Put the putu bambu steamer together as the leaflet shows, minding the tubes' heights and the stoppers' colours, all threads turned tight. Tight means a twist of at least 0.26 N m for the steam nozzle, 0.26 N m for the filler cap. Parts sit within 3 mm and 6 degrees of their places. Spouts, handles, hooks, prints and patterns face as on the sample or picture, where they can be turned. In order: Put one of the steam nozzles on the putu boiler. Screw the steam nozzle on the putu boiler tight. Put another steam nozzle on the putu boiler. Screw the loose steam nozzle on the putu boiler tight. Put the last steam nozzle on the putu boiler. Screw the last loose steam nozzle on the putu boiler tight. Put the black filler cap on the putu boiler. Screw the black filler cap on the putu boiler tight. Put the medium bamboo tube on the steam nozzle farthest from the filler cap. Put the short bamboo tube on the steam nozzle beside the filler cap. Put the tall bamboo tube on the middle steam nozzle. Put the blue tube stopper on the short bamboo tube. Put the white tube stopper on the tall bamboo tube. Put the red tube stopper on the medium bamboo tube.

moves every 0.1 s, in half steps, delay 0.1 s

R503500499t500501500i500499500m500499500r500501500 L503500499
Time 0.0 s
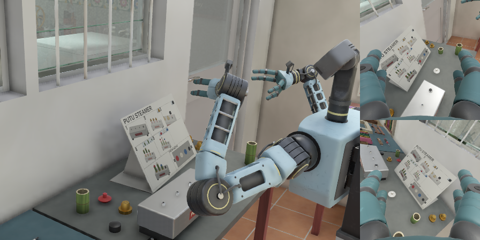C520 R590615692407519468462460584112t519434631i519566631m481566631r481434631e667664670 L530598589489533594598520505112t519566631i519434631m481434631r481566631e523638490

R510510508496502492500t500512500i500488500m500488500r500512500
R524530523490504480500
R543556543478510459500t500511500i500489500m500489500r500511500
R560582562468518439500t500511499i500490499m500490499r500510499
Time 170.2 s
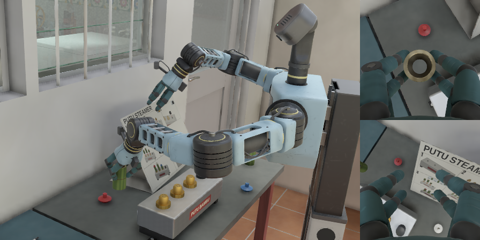C520 R481623632443582501502500600047t519469631i519531631m481531631r481469631e556595692 L461662567470585544585502553028t519521630i519477631m481476631r481523631e522606484

L637454448501546496500
L639458449503544497500
L635466450503540497500
L610490460503534499500
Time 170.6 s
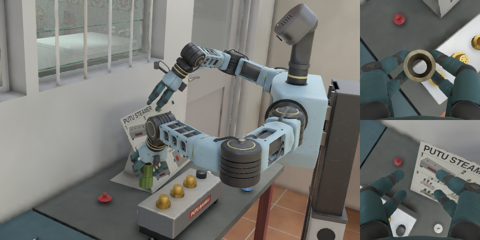C520 R481623632443582501502500600047t519469631i519531631m481531631r481469631e556595692 L485654558484584551596501528028t519521630i519477631m481476631r481523631e541604469

L576512474503524499500
L542520488501516498500
L518514496
hold
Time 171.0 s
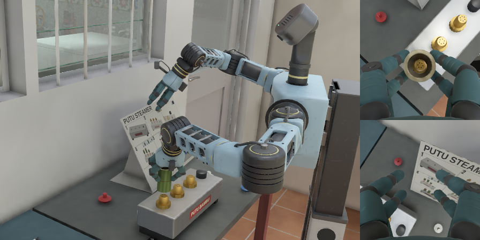C520 R481623632443582501502500600047t519469631i519531631m481531631r481469631e556595692 L495655554490584553598501518028t519521630i519477631m481476631r481523631e548604465

hold
hold
L502512501504500501500
L501526503509500503500
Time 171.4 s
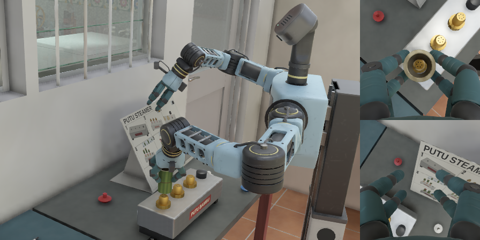C520 R481623632443582501502500600047t519469631i519531631m481531631r481469631e556595692 L495656554491584553599500517028t519521630i519477631m481476631r481523631e548604465

L501538503
L501540503
L502538501
L502536501
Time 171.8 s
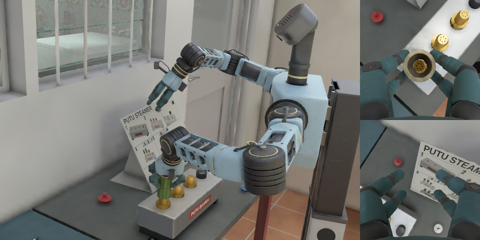C520 R481623632443582501502500600047t519469631i519531631m481531631r481469631e556595692 L495662555490582557599500517028t519521630i519477631m481476631r481523631e549605465

L502530501500500500500
L504522501
L504512501
Lt499494499i501512497m501511497r501488497
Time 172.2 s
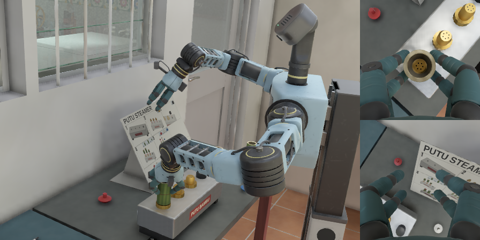C520 R481623632443582501502500600047t519469631i519531631m481531631r481469631e556595692 L495667555490582557599500517028t519521630i519477631m481476631r481523631e548606465

Li501511497m501511497r501488497
Li501511497m501511497r501488497
Li501511497m501511497r501488497
Li501511496m501511497r501488496
R511506510499504497500t500492500i500507500m500508500r500492500 Lt500497499i501506498m501506498r501494498
R527520528496512494500 L502502501500498500500t501500500i500500501m500501500r500501500
R548542552493526489500 L502500501t500502500i500498500m500498500r500502500
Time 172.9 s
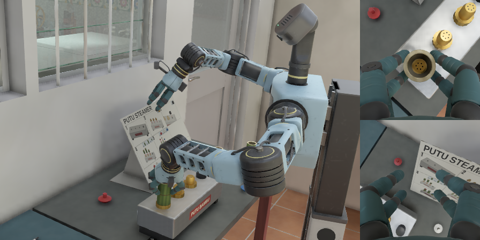C520 R481623633443582501502500600049t519467631i519532631m481532631r481468631e556595692 L495667555490582557599500517028t518522631i519477631m481476631r481523631e548606465

R572562576489542484500m500503500 Lt500504500i500496500m500496500r500504500
R588576592487554481500 L502484501t499509500i500492500m500491500r500508500
R595582601488564479500 L502460501t500509500i500492500r500508500
R599584602490570478500 L501436498498490499500t500506500i500495500m500496500r500505500
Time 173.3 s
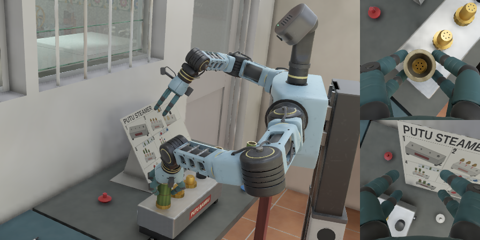C520 R491631642450586507521505598061t519461631i519538631m481539631r481462631e563598699 L495667555490581557598500518037t518526631i519473631m481472631r481527631e548606465

R599586602492576479500 L497426491496474499500t500502500
R599586602494578481500 L492426480494458498500
R599586602497580482500 L488428473494446498500
R599586602501582485500 L483430467498440499500
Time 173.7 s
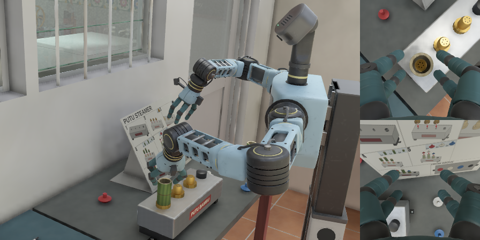C520 R506645659465592519558506582061t519461631i519538631m481539631r481461631e576603706 L494656553484583554596500528047t518532631i519468631m481468631r481532631e551604464

R599586602506584487500 L482432460500434500500
R599588602509584490500 L478438457501438503500
R599588602513582494500 L480446460503446503500
R599588602516578497500 L485458468503462503500
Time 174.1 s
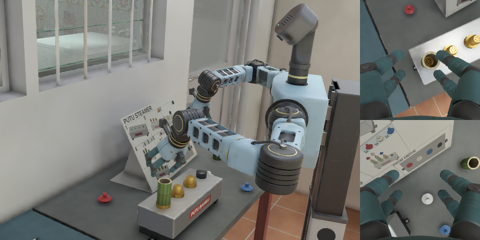C520 R522659675483593531588500548061t519461631i519538631m481539631r481461631e588607710 L491645547467583545581500559047t518532631i519468631m481468631r481532631e556602462

R599588602517576499500 L492476480504478501500
R599588602521572501500 L497488491502490501500
R601588603523568501500
R591580593522558503500
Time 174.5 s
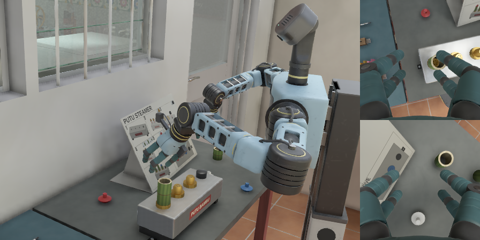C520 R538674692499590543600497507061t519461631i519538631m481539631r481461631e600609712 L488640543459582540570499572047t518532631i519468631m481468631r481532631e559602462

R576564578520546504500 L502500501
R552544553514530502500
R530522529
R513508511
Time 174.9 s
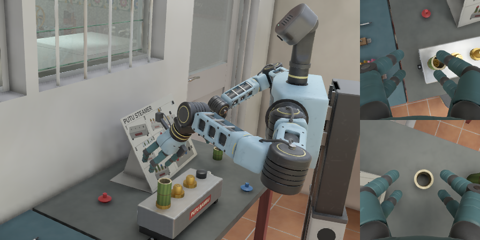C520 R552686706512585551597500477061t519461631i519538631m481539631r481461631e607609711 L488640543459582540569500572047t518532631i519468631m481468631r481532631e559602462

hold
R503500499
hold
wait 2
R501500498
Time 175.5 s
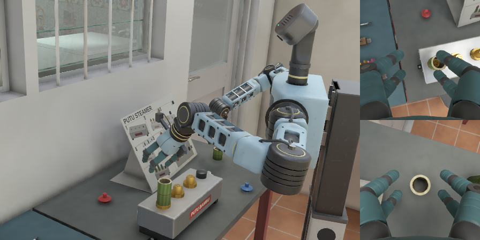C520 R553686707513585552597500476061t519461631i519538631m481539631r481461631e608609711 L488640543459582540569500572047t518532631i519468631m481468631r481532631e559602462

R499500497
hold
hold
hold
R502518501499502502500t500505500i500495500m500495500r500505500
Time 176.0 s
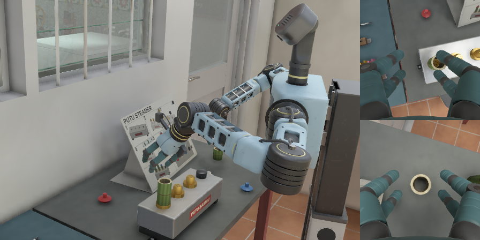C520 R552686707513585552597500476061t519461631i519538631m481539631r481461631e607609711 L488640543459582540569500572047t518532631i519468631m481468631r481532631e559602462

R504536501
R506556500t500505500i500495500m500495500r500505500
R506562500502502501500t500505500i500495500m500495500r500505500
R504558499t500505500i500495500m500495500r500505500e475518498
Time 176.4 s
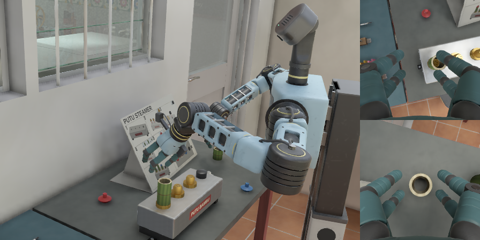C520 R553692707513585551597500475052t519466631i519534631m481534631r481466631e606611711 L488640543459582540569500572047t518532631i519468631m481468631r481532631e559602462

R503546499t500505500i500495500m500495500r500505500e477512499
R501532498t500505500i500495500m500495500r500505500
R501520498t500505500i500495500m500495500r500505500
R502512501t500505500i500495500m500495500r500505500
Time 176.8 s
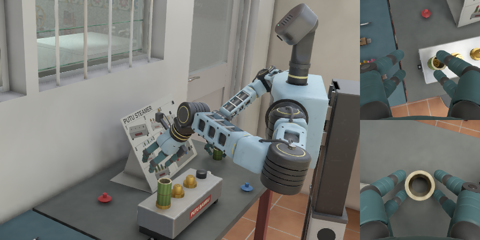C520 R553700707513584552597500475040t519472631i519528631m481529631r481471631e602613711 L488640543459582540569500572047t518532631i519468631m481468631r481532631e559602462

Rt500505500i500495500m500495500r500505500
Rt500505500i500495500m500495500r500505500
Rt500505500i500496500m500495500r500505500
Rt500501500i500499500m500498500r500502500
Rt500504498i500493498m500493498r500506498
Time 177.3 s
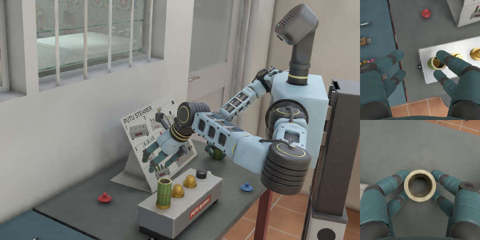C520 R553701707513584552597500475030t519478632i519524631m481524632r481476631e602614711 L488640543459582540569500572047t518532631i519468631m481468631r481532631e559602462

Rt500507497i500488496m500488496r500511496
Rt500508497i500488496m500487496r500512496
Rr500511497
R501498498i500489497
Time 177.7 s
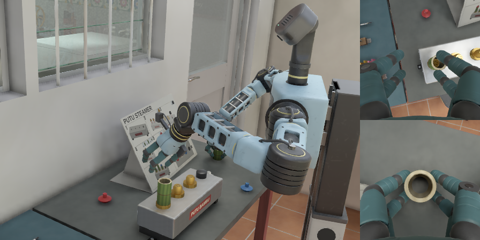C520 R553701707513584552597500475028t519479630i519523631m481523631r481478631e602614711 L488640543459582540569500572047t518532631i519468631m481468631r481532631e559602462

R501484498
R501458498498498499500
R492432480494490498500
R475414449487474494500
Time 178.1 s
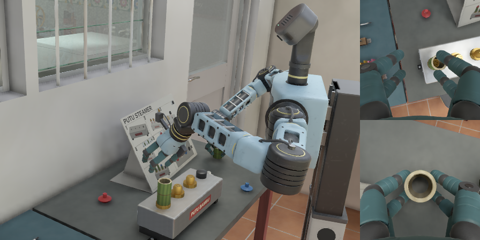C520 R553696706513585551597500476028t519479630i519523631m481523631r481478631e604612711 L488640543459582540569500572047t518532631i519468631m481468631r481532631e559602462

R458416417482458492500
R443428393477444488500
R435442378476436490500
R431452372476432490500
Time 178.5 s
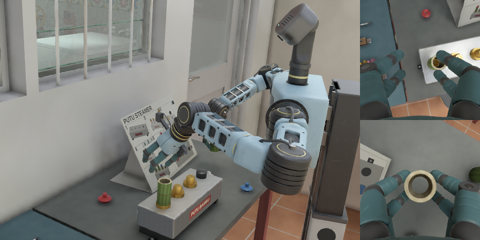C520 R544684691505590544600494503028t519479630i519523631m481523631r481478631e600611711 L488640543459582540569500572047t518532631i519468631m481468631r481532631e559602462

R430458367475428492500e416506487
R432460368477426494500e415500485
R434460367478422497500
R438460364481420500500
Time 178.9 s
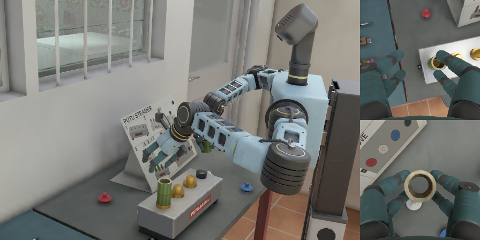C520 R533677670493595532590493542028t519479630i519523631m481523631r481478631e586612709 L488640543459582540569500572047t518532631i519468631m481468631r481532631e559602462

R444458362482418503500
R452458358485418506500
R463458355487416508500
R473460352490418511500
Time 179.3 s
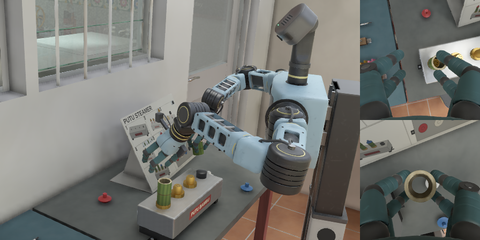C520 R524671648480596518563499578028t519479630i519523631m481523631r481478631e573612704 L488640543459582540569500572047t518532631i519468631m481468631r481532631e559602462

R482460351493418515500e416494447
R487460348495420515500
R489462347498422518500
R491462350499426521500
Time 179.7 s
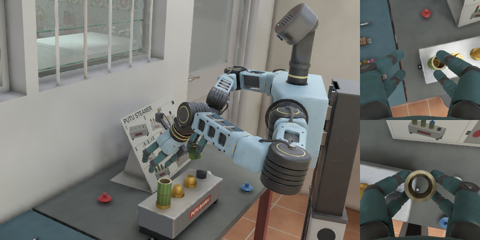C520 R520665627469595506528504596028t519479630i519523631m481523631r481478631e562612698 L488640543459582540569500572047t518532631i519468631m481468631r481532631e559602462

R491464350501430521500
R491470348503434524500
R492486365503442522500
R495510399503454518500
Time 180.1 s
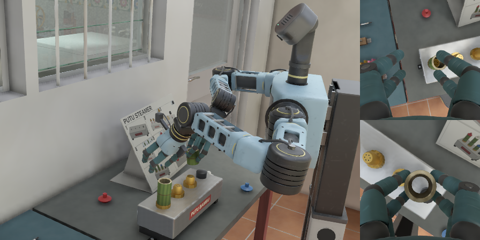C520 R518660602459591493490503599028t519479630i519523631m481523631r481478631e549610684 L488640543459582540569500572047t518532631i519468631m481468631r481532631e559602462

R499522441502468513500
R502520473
Rt499506499
hold
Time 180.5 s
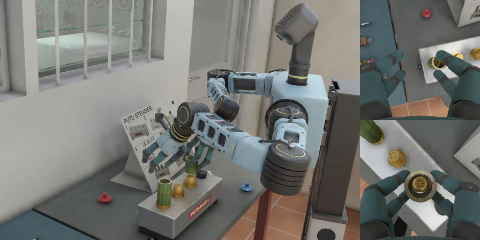C520 R517663592454588487473500596028t519479630i519523631m481523631r481478631e543611675 L488640543459582540569500572047t518532631i519468631m481468631r481532631e559602462

R503500499
hold
R502500501
R501510503498500506500
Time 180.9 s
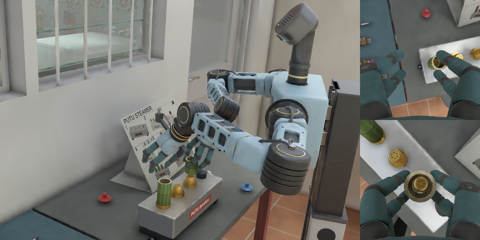C520 R517663592454588487472500596028t518478631i519523631m481523631r481478631e543611675 L488640543459582540569500572047t518532631i519468631m481468631r481532631e559602462

R501520503497500508500
R503530503497500508500
R504534501
R504536501
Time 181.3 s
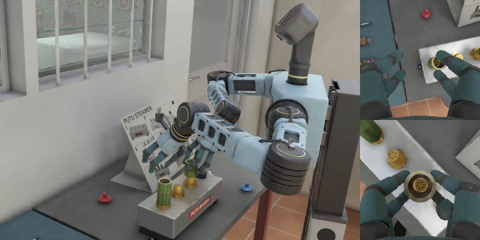C520 R517667592451586486472500596028t518478631i519523631m481523631r481478631e544614676 L488640543459582540569500572047t518532631i519468631m481468631r481532631e559602462

R504536501
R502530501
R502522501t500505499i500491498m500490497r500509498
R502514501t500504499i500493498m500492497r500507498
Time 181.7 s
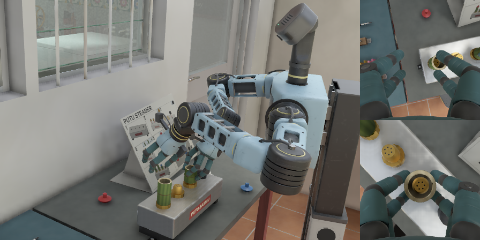C520 R517672592451586486472500596028t518478631i519523631m481523631r481478631e544616675 L488640543459582540569500572047t518532631i519468631m481468631r481532631e559602462

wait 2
Rt500505499i500491498m500490498r500508498
Ri500490497m500489497r500509497
Rt500506499i500488497m500488497r500510497
Rt500503500i500494499m500494499r500505499
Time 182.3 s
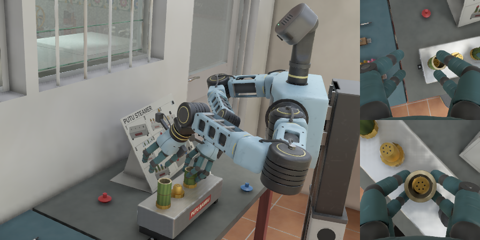C520 R517673592451586486472500596029t519479631i519523631m481523631r481478631e544617675 L488640543459582540569500572047t518532631i519468631m481468631r481532631e559602462

R502500501500498500500t500499500i500501500m500501500r500499500
Rt500497500i500502500m500502500r500498500
R502498501500500500500t500495500i500504500m500504500r500496500
R502484501t500488500i500510500m500510500r500489500
R502458501498504499500t500486500i500515500m500516500r500485500
R502428513494514494500i500511500m500511500r500488500
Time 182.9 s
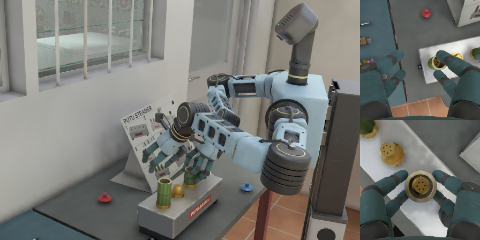C520 R517673592451586486472500596039t519473631i519528631m481528631r481473631e544617675 L488640543459582540569500572047t518532631i519468631m481468631r481532631e559602462

R501402536486532485500i500506500
R500404571479550474500
R500432609476564469500e556476586
R499468639476574465500
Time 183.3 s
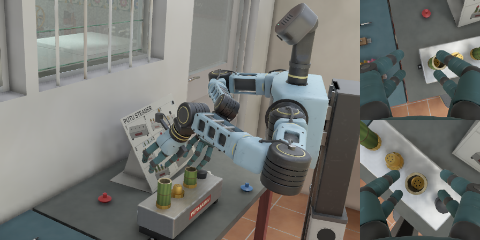C520 R517658598456589487490509599060t519462631i519538631m481538631r481462631e548611683 L488640543459582540569499572047t518532631i519468631m481468631r481532631e559602462

R500496654476580465500
R501512658478584463500
R500518660483588463500
R500522660485592461500
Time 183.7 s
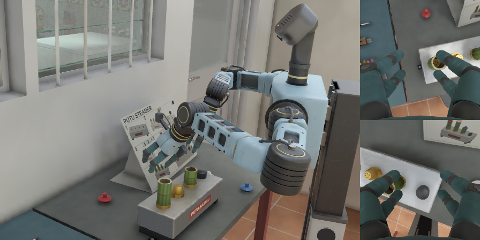C520 R517656619468594490529520594060t519462631i519538631m481538631r481462631e560611696 L488640543459582540569500572047t518532631i519468631m481468631r481532631e559602462

R498522659489596463500
R502522659493600464500
R509522659497602465500
R527522654501602465500
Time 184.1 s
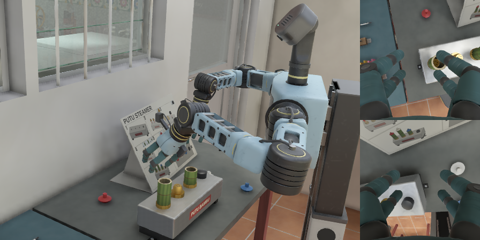C520 R517660644484599495575515565060t519462631i519538631m481538631r481462631e575611705 L488640543459582540569500572047t518532631i519468631m481468631r481532631e559602462

R551524645507602466500
R578524627511602468500
R603524603516600470500
R620522584518596472500
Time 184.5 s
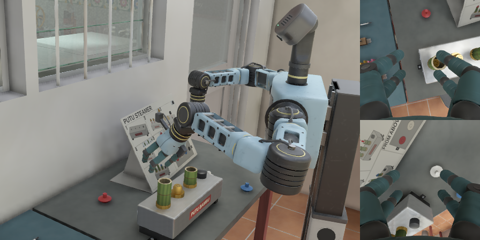C520 R525664670504600500600496507060t519462631i519538631m481538631r481462631e590610710 L488640543459582540569500572047t518532631i519468631m481468631r481532631e559602462

R631522568521594473500
R637522562525592475500
R642522561530592474500
R646522563532590475500
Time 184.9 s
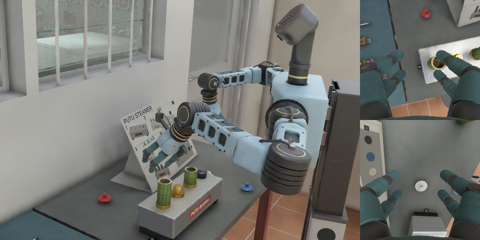C520 R546668681519598506588485456060t519462631i519538631m481538631r481462631e606606712 L488640543459582540569500572047t518532631i519468631m481468631r481532631e559602462

R648522563533586475500
R648522561537582478500
R648522561538578481500e599466474
R634518555535568484500
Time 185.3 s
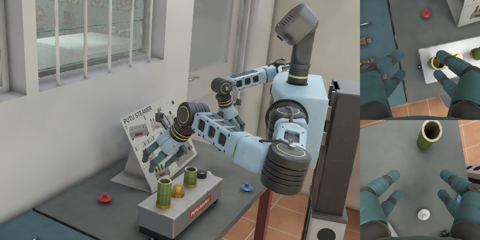C520 R567671690533594509560487421060t519462631i519538631m481538631r481462631e618602710 L488640543459582540569500572047t518532631i519468631m481468631r481532631e559602462

R610514545529554489500
R577510529520536492500
R543506516
hold
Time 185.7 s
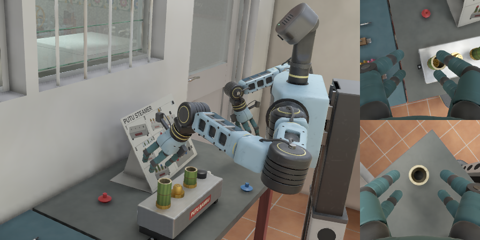C520 R586673698544589512529499404060t519462631i519538631m481538631r481462631e633597705 L488640543459582540569500572047t518532631i519468631m481468631r481532631e559601462

hold
R504500499
hold
R504504499t500505500i500495500m500495500r500505500
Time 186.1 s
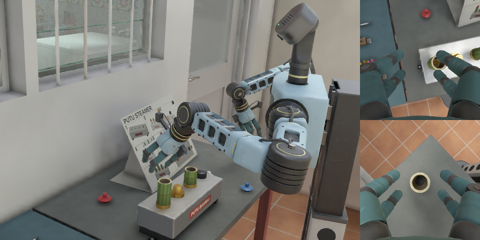C520 R588673699545589512528500404060t519462631i519538631m481538631r481462631e633597705 L488640543459582540569500572047t518532631i519468631m481468631r481532631e559601462

R504520499503500499500
R504538501t500505500i500495500m500495500r500505500
R504556501t500505500i500495500m500495500r500505500
R503564499t500505500i500495500m500495500r500505500
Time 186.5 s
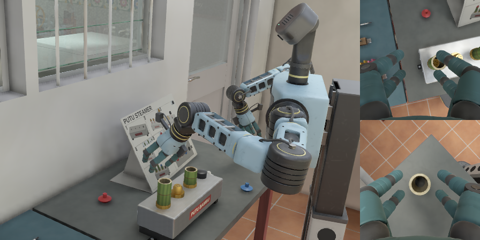C520 R588677699545588513528500404050t519467631i519534631m481534631r481466631e632597705 L488640543459582540569500572047t518532631i519468631m481468631r481532631e559601462

R503558499t500505500i500495500m500495500r500505500
R503546499t500505500i500495500m500495500r500505500
R503532499t500505500i500495500m500495500r500505500
R503522499t500505500i500495500m500495500r500505500
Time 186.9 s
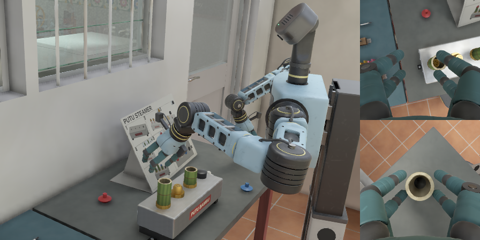C520 R588686699546588513527500404039t519473631i519528631m481528631r481472631e627599707 L488640543459582540569500572047t518532631i519468631m481468631r481532631e559601462

R503512499500500500500t500505500i500495500m500495500r500505500
Rt500505500i500495500m500495500r500505500
Rt500501500i500495500m500498500r500505500
Rt500499500i500495500m500500499r500499500
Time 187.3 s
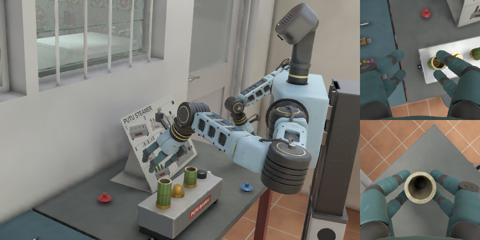C520 R588688699546588513527500404028t519478631i519523631m481525631r481476631e626600708 L488640543459582540569500572047t518532631i519468631m481468631r481532631e559601462

Rt500503499i500496499m500495499r500504499
Rt500508498i500492498m500489498r500509498
Rt500510497i500490496m500487496r500513496
Rm500488497
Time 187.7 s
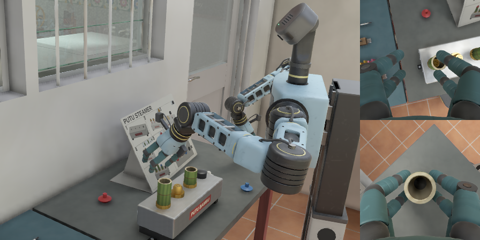C520 R588688699546588513527500404026t519479631i519521631m481524631r481477631e626600708 L488640543459582540569500572047t518532631i519468631m481468631r481532631e559601462

Ri500490497
Rr500511497
R501484498
R499458497500498500500
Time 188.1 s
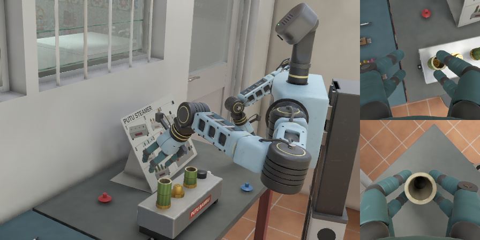C520 R588688699546588513527500404025t519480630i519521631m481524631r481478631e626600708 L488640543459582540569500572047t518532631i519468631m481468631r481532631e559601462

R482428484491486501500
R454410462480466504500
R424410437467446506500
R400422419461432508500t499506498i500490497m500487496
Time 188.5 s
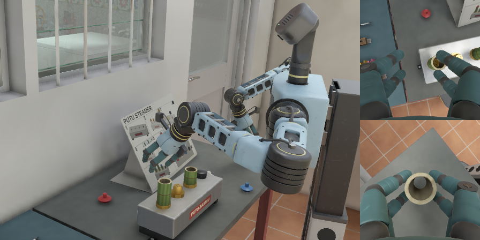C520 R582676694542590512541493409025t519480630i519521631m481524631r481478631e627599707 L488640543459582540569500572047t518532631i519468631m481468631r481532631e559601462

R387436408459424510500
R381444402458418512500
R379448399458414513500
R379448399457410515500
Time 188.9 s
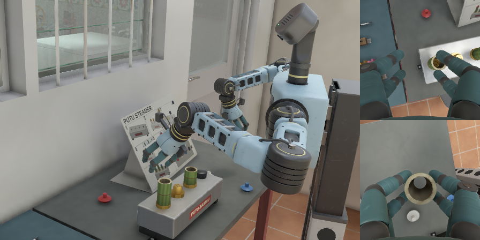C520 R566667682534594508572480433024t519480630i519521631m481524631r481478631e617603711 L488640543459582540569500572047t518532631i519468631m481468631r481532631e559601462

R379448399458408518500
R379450399462404519500e370514491
R380450397465402522500
R384450392467398525500
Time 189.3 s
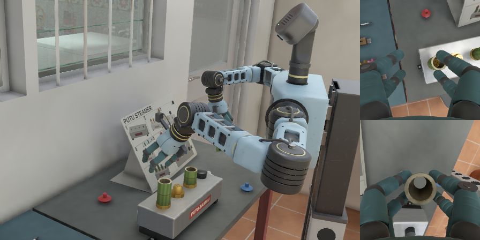C520 R546659666523597501596478482024t519480630i519521631m481524631r481478631e597607711 L488640543459582540569500572047t518532631i519468631m481468631r481532631e559601462

R393448385470398528500
R407448374474396529500
R422448365477396532500
R437448357479396533500
